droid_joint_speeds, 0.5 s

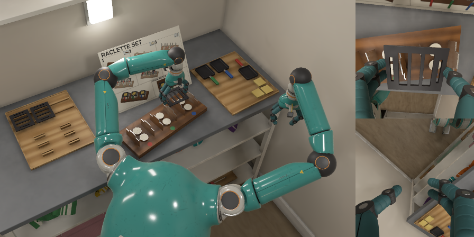R joints 155 88 -90 89 117 -115 -60, 468 -333 254, 1 0 -100, -14 99 0, 46, tips 0 -32 145, 12 31 146, -12 31 147. L joints 139 62 -87 87 -67 96 18, 547 149 129, 0 0 -100, 80 -60 0, 98, tips 0 59 146, 12 -56 147, -12 -56 147. Torso joints 346. Base. Camera -629 -235 1431, 62 19 -76, 34 -94 4

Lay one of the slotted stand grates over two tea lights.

[0.00, 0.00, 0.00, 0.00, 0.00, 0.00, 0.00, 0.63, 0.000, 0.000, 0.000, 0.000, 0.000, 0.000, 0.000, 0.000, 0.000, -0.07, -0.28, -0.03, -0.25, -0.06, -0.10, 0.23, 0.34, 0.000, 0.000, 0.000, 0.000, 0.000, 0.000, 0.000, 0.000, 0.000, 0.000, 0.000, 0.000, 0.000]
